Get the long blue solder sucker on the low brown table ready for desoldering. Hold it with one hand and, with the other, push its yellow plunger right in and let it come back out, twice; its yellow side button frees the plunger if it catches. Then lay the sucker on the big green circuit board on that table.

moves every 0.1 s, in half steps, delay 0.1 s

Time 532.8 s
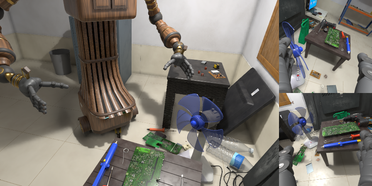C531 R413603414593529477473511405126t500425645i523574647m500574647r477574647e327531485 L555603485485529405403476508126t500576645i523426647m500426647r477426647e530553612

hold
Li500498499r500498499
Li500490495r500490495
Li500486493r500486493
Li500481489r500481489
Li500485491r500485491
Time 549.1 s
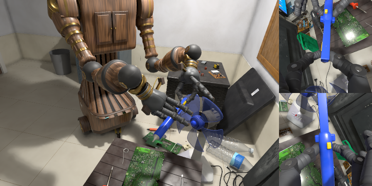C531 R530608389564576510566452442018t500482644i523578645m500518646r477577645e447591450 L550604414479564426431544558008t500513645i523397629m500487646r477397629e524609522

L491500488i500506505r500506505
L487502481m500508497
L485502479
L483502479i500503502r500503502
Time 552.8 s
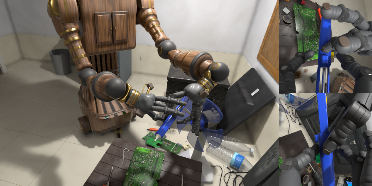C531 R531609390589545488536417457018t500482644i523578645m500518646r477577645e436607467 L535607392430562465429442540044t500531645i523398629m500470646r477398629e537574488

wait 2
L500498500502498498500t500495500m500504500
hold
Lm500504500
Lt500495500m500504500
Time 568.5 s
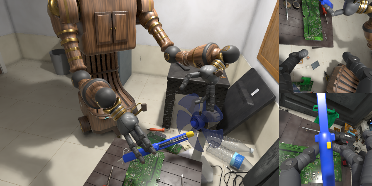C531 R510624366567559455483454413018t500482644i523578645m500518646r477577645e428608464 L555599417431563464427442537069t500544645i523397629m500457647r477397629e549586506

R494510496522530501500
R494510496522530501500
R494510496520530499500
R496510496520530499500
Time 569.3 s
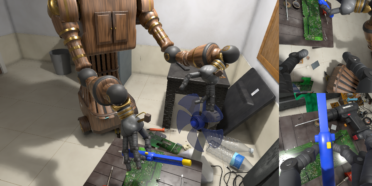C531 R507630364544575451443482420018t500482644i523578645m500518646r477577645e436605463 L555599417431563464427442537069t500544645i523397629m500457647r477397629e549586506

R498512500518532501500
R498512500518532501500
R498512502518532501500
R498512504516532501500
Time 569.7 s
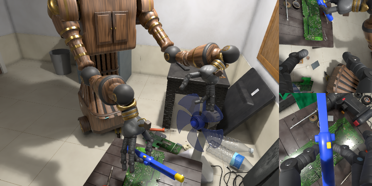C531 R507633364532582453424493435018t500482644i523578645m500518646r477577645e441602461 L555599417431563464427442537069t500544645i523397629m500457647r477397629e549586506

R498512504514534501500
R498510504514534501500
R500510506514534501500
R500512508514534503500
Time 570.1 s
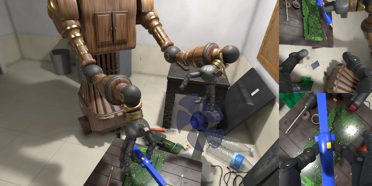C531 R506637364520588457410499457018t500482644i523578645m500518646r477577645e445598459 L555599417431563464427442537069t500544645i523397629m500457647r477397629e549586506

R500512508514534503500
R500508508512534503500
R498508510510534504500
R498508510508536504500
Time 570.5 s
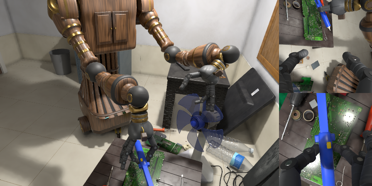C531 R505640366506593463401501485018t500482644i523578645m500518646r477577645e450593456 L555599417431563464427442537069t500544645i523397629m500457647r477397629e549586506

R497510512508536504500
R497514512506536506500
R498524510504534506500
R498546508502528504500
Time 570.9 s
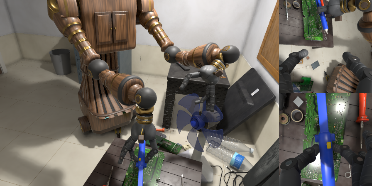C531 R504643369493594468401497513018t500482644i523578645m500518646r477577645e454588453 L555599417431563464427442537069t500544645i523397629m500457647r477397629e549586506

R498564506502520504500
R498562504
R498546502500502500500
R498530502
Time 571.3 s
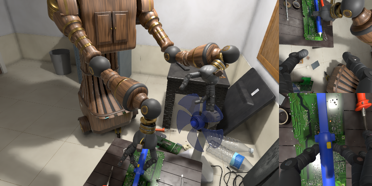C531 R504655370486594470403494525018t500482644i523578645m500518646r477577645e455584450 L555599417431563464427442537069t500544645i523397629m500457647r477397629e549586506

R500520502
R500510502
R500502500
hold
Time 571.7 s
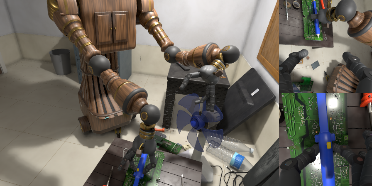C531 R504660370486594470403494525018t500482644i523578645m500518646r477577645e455583449 L555599417431563464427442537069t500544645i523397629m500457647r477397629e549586506

hold
Rt500522490m500465481
R500496500t500508498m500487496
Rt500499500m500501500
R500496500t500498500m500502500
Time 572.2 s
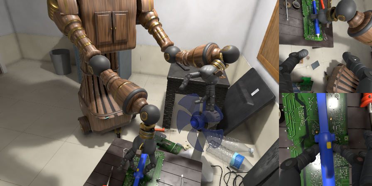C531 R504660370487594470403494525019t500481644i523578645m500518646r477577645e455582449 L555599417431563464427442537069t500544645i523397629m500457647r477397629e549586506

R500494500t500497499m500502499
R500492502t500496499m500503499
R500490502t500487500i500512494m500511500r500512494
R500488500t500480501i500517490m500519501r500514492
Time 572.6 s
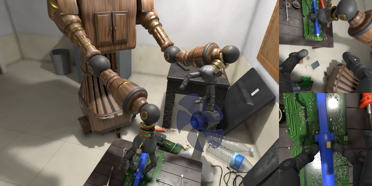C531 R504659370487594470403494525026t500478644i523578645m500521646r477577645e455583449 L555599417431563464427442537069t500544645i523397629m500457647r477397629e549586506

R500472500t500480501i500517489m500519501r500517489
R500454500i500513490r500513491
R500440500i500509493r500510493
R498434500i500506495r500507495
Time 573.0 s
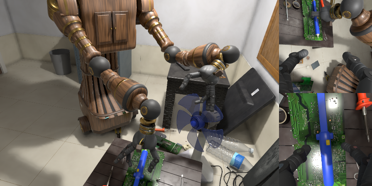C531 R504653370487594470403495525064t500459645i523596634m500541647r477595635e455585451 L555599417431563464427442537069t500544645i523397629m500457647r477397629e549586506

R500426500
R500420500
R500432500r500501499
R500452500
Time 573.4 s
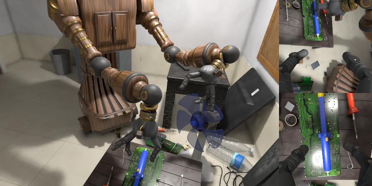C531 R504636370487594470403495525070t500456645i523602630m500543647r477601630e456586453 L555599417431563464427442537069t500544645i523397629m500457647r477397629e549586506

R500474500
Rr500502498
hold
hold
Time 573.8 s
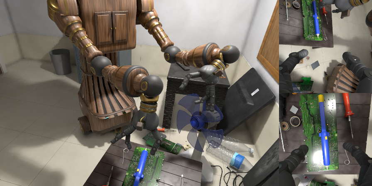C531 R504630370487594470403494525070t500456645i523602629m500543647r477601631e457585453 L555599417431563464427442537069t500544645i523397629m500457647r477397629e549586506

hold
hold
hold
hold
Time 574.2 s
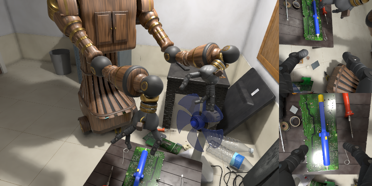C531 R504630370487594470403494525070t500456645i523602629m500543647r477601631e457585453 L555599417431563464427442537069t500544645i523397629m500457647r477397629e549586506

hold
hold
hold
hold
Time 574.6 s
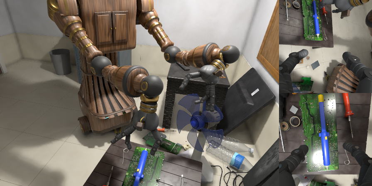C531 R504630370487594470403494525070t500456645i523602629m500543647r477601631e457585453 L555599417431563464427442537069t500544645i523397629m500457647r477397629e549586506

done
